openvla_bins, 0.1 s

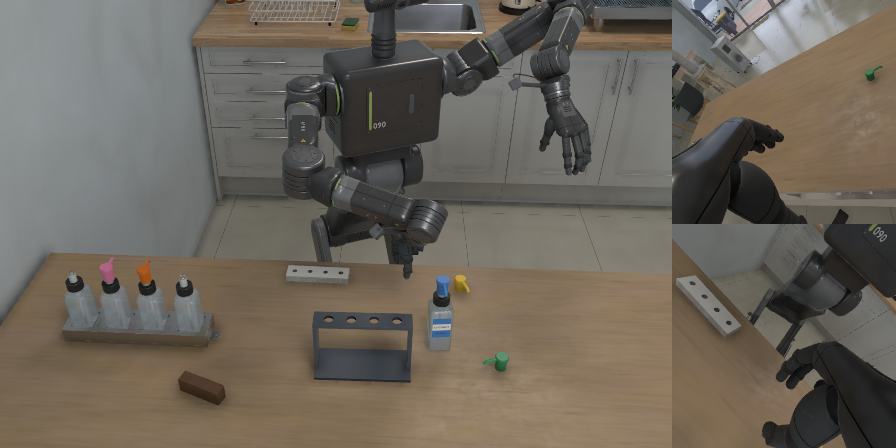R 156 95 1605, 1 81 58, -17 -57 80, 47, tips 15 16 124, 24 77 125, 6 77 126, -10 40 66, -21 39 60. L 524 -156 1641, 2 82 58, -33 -54 78, 96, tips 15 12 123, 21 -106 124, 4 -106 125, -13 -107 122, -28 -104 102. Base. Camera 2014, -2 -82 -57

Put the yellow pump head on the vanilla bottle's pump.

147 128 139 127 104 110 124 128 128 128 128 128 128 128 128 128 128 128 128 128 128 128 128 128 128 128 128 128 255 128 128 128 128 128 128 128 128 128 128 128 128 128 128 128 128 128 128
